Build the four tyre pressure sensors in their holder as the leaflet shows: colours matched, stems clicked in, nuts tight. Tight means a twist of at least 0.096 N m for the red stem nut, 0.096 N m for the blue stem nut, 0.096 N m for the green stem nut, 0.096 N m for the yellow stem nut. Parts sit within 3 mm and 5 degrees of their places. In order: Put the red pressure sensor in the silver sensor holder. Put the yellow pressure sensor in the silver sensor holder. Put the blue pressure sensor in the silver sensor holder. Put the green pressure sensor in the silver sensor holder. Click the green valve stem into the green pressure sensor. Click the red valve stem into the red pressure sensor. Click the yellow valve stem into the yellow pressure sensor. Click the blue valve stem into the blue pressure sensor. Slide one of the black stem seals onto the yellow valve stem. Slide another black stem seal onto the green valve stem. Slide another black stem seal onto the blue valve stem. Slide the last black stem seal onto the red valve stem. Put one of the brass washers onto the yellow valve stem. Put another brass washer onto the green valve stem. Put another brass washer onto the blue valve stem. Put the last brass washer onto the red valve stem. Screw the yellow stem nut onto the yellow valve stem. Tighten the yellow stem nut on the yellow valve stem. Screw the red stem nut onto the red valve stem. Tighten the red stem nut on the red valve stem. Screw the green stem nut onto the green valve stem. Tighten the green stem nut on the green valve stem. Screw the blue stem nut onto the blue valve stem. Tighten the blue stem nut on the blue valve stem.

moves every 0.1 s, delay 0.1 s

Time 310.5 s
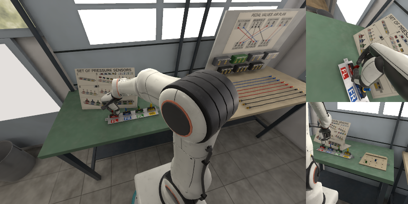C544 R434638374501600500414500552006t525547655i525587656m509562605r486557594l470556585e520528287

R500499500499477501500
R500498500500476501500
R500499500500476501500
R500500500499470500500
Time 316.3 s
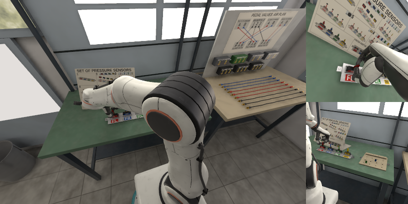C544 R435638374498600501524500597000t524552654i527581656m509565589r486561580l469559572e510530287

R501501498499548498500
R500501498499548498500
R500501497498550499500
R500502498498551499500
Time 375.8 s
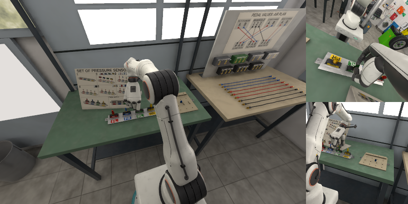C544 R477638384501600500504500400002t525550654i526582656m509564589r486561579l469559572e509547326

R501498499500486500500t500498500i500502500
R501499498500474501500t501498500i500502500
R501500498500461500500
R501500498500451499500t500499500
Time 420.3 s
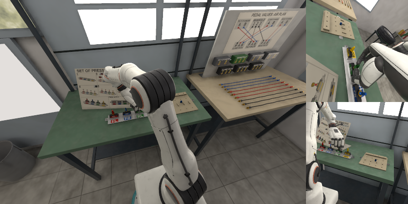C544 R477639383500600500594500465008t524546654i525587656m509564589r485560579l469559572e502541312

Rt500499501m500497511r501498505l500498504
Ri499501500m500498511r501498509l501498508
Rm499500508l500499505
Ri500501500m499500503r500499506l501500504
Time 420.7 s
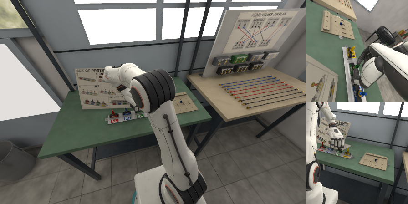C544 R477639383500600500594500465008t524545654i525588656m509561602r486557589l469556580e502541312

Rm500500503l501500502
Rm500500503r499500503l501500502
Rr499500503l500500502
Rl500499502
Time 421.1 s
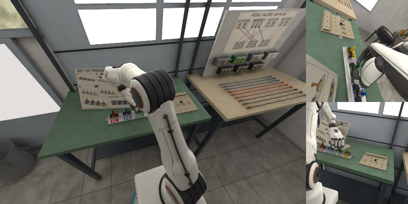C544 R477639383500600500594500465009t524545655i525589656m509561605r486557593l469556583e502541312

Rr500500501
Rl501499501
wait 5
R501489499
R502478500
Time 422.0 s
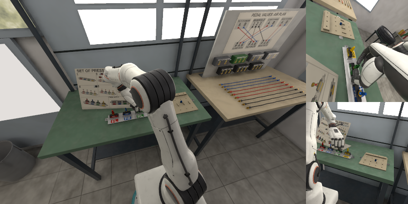C544 R477637383500600500594500465009t524545655i525589656m509562605r486557594l470555584e503541311

R506470501500495500500
R511469503500490500500
R518469505500486500500
R524474507500483500500
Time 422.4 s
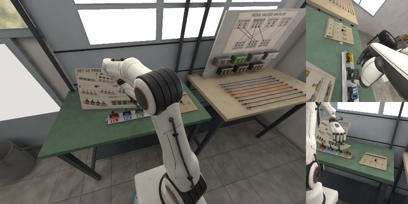C544 R482624385499600500597501478009t524545655i525589656m509562605r486557594l470555584e507536306

R528477508500482500500
R530479509500482499500
R532482510501482499500
R533485511501482499500
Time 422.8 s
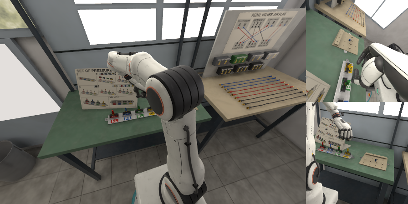C544 R494615389499600499600501506009t524545655i525589656m509562605r486557594l470555584e516531297

R535488511501482499500
R535491511501482500500
R535495511501482500500
R536499511501482499500
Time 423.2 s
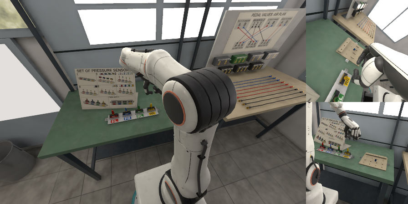C544 R509612395499600499594501533009t524545655i525589656m509562605r486557594l470555584e524528288

R536502511501482499500
R535505511502482500500
R535508511502482500500
R534511510502483500500
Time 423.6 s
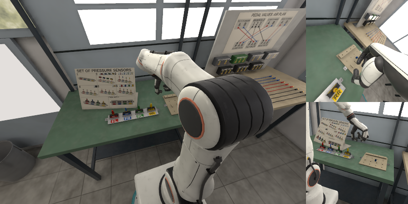C544 R524614400499600499582501558009t524545655i525589656m509562605r486557594l470555584e529527281

R533514510502483499500
R533516510502482499500
R531518510502482500500
R530520510502482500500
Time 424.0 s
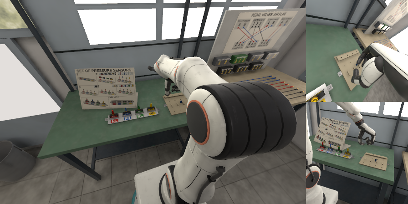C544 R538621405500600499563501578009t524545655i525589656m509562605r486557594l470555584e530527278

R528522509501482500500
R527524508501483500500
R526524508502483500500
R525524507502484500500
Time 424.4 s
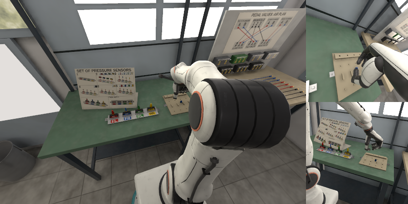C544 R549631408500600498539502592009t524545655i525589656m509562605r486557594l470555584e532527282

R523522507502486500500
R520521506502487500500
R517519505502488500500
R514516504501491500500
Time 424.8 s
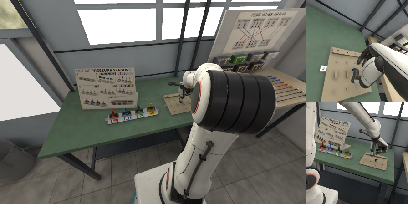C544 R558641411500600499518501598009t524545655i525589656m509562605r486557594l470555584e535528290

R510511503501494500500
R504505501501497501500
hold
R500500499501500500500
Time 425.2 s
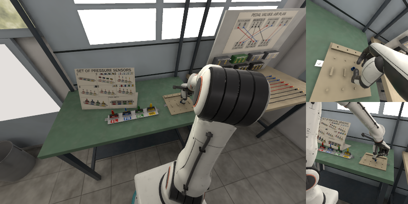C544 R560644412500600499512501599009t524545655i525589656m509562605r486557594l470555584e536529293

hold
hold
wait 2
R499499499
R498499499
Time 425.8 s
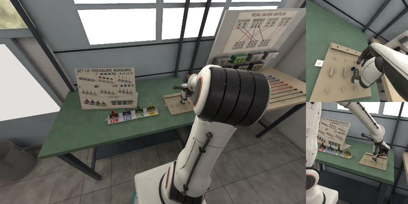C544 R560644412500600500512500599009t524545655i525589656m509562605r486557594l470555584e536529292

hold
hold
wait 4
R500507500
R500515500
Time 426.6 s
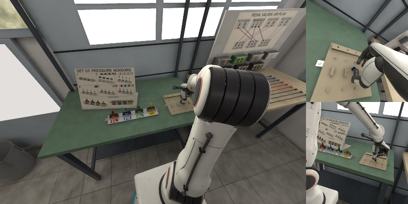C544 R560644412500600500512500599009t524545655i525589656m509562605r486557594l470555584e537529293

R500517499
R500512499
R500506499
hold
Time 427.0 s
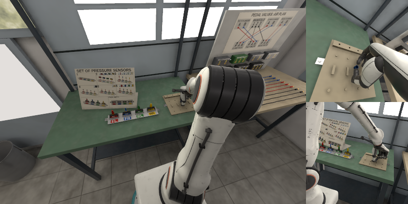C544 R560650412500600500512500599009t524545655i525589656m509562605r486557594l470555584e537530296

hold
Rt500503500i500498500
Rt500505500i500495500
hold
Rt500503500i500495500
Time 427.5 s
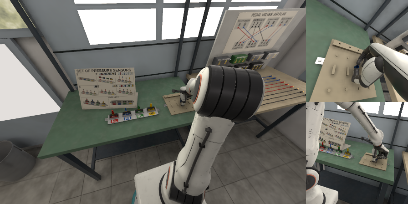C544 R560650412500600500512500599003t524549654i525585657m509562605r486557594l470555584e537530296

Rt500502500i500495500
Rt500502500
Rt500499499i500499499
Rt501502498i501496497m500500497r500500497l500500498
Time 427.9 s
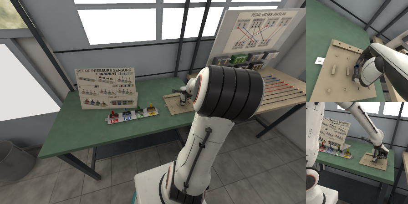C544 R560650412500600500512500599001t524550655i525583657m509562605r486557594l470555584e537530296

Rt501506497i501493496m500499495r500500496l501500496
Rt501508497r500500496l501501496
Rt501508497i501493497m500500495r500500496l501501496
Rt501508497m500500495r500500496l501501496
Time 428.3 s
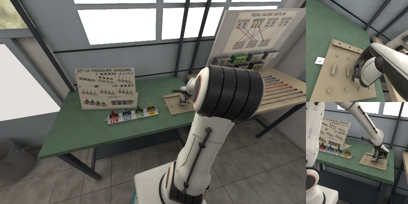C544 R560650412500600500512500599000t524551654i526581656m509561600r486557589l470556580e537530296

Rr500501496
Ri501492497m500500496r500501496l500501497
Rm500500496r500501496l500501497
R500498499
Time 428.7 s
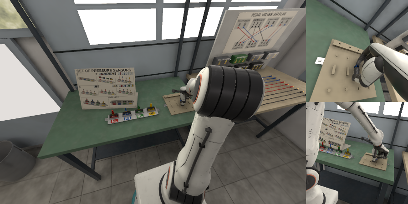C544 R560650412500600500512500599000t524551654i526581656m509561594r486558584l470558576e537530296

R500491499m500501496r500501496l500501497
R498482499
R491471497
R481466494m500502498r499502499l500501499
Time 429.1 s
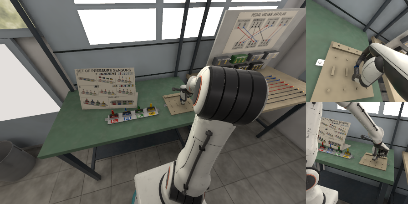C544 R558643412500600500512500599000t524551654i526581656m509562590r486558581l469559573e536529291

R470465491
R461469488
R456474485499499500500r500502499
R453478485
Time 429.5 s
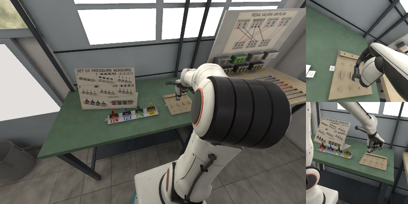C544 R543630407501600501512499599000t524551654i526581656m509564589r486560580l469560572e531527279

R451482485
R450486484
R449489484499499501500
R448491484
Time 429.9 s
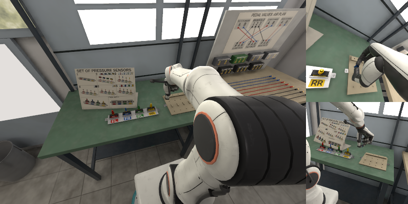C544 R522623400501600501512499599000t524551654i526581656m509564589r486561579l469560572e531527269

R448494484
R448496483
R448499483499499502500
R448500483
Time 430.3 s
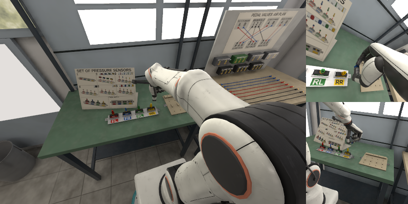C544 R500621393501600501512499599000t524551654i526581656m509564589r486561579l469560572e533527266

R448503483
R448505484499499501500
R449508484
R450510483
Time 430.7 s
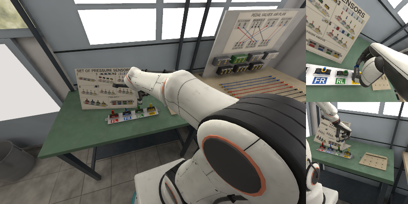C544 R478623387501600501511499599000t524551654i526581656m509564589r486561579l469560572e532527271

R452512484499499501500
R456512486
R466511489
R476509492
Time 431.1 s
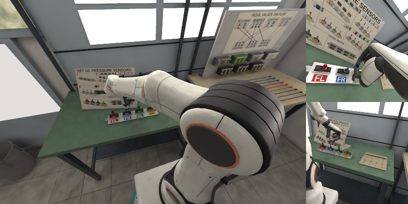C544 R459628381501600501511499599000t524551654i526581656m509564589r486561579l469560572e527527277

R489505495499499501500
R497501498
hold
hold
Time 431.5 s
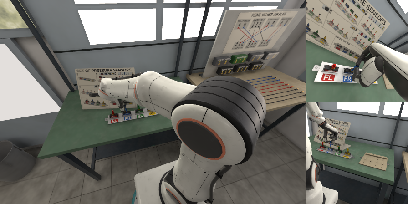C544 R456629379501600500510500599000t524551654i526581656m509564589r486561579l469560572e525527279

R501499500500500501500
hold
hold
hold
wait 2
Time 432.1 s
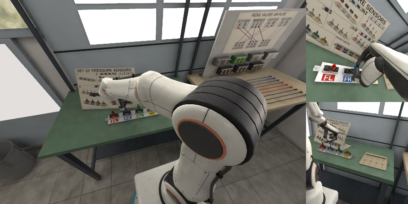C544 R456629379500600500510500599000t524551654i526581656m509564589r486561579l469560572e526527278

hold
hold
R503499500
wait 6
R502506500
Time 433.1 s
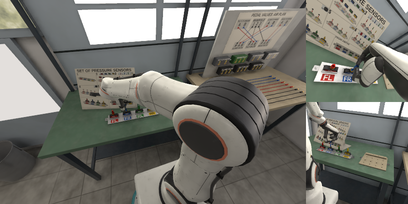C544 R456629380500600500510500599000t524551654i526581656m509564589r486561579l469560572e526527278

R503513499
R503517499
R502516500
R501513500
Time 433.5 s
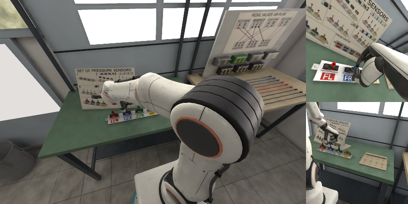C544 R457635379500600500510500600000t524551654i526581656m509564589r486561579l469560572e524527280

R501509499
R501504499
hold
hold
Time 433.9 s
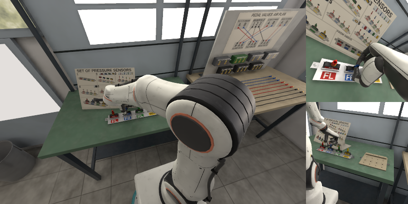C544 R457638379500600500510500599000t524551654i526581656m509564589r486561579l469560572e523527281

R501501499500508500500t502509497i502491495
R501501499500517500500i502490495
R500502499499528500500t502510496
R500502498499537500500
